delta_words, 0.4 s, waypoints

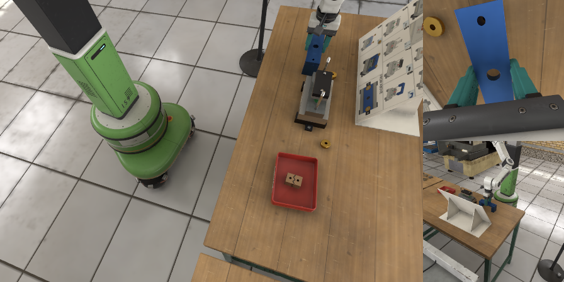R 335 678 759, 0 100 0, -95 0 32, 50. Base. Camera 1561, -7 87 48, 100 8 0

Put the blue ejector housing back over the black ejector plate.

R up 60 near 20 cw 17 close 10 B500500500
